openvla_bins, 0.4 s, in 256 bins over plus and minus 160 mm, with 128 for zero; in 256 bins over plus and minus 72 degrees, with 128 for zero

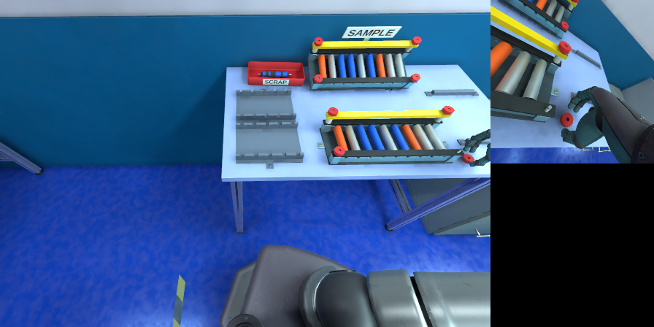R 698 -24 666, 0 53 85, 33 -80 50, 42, tips 15 19 124, 24 75 125, 6 75 125, -10 40 66, -22 39 60. Base. Camera 573, 0 -53 -85

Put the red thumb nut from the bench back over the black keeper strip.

128 131 132 128 128 128 110 128 128 128 128 128 128 128 128 128 128 128 128 128 128 128 128 128 128
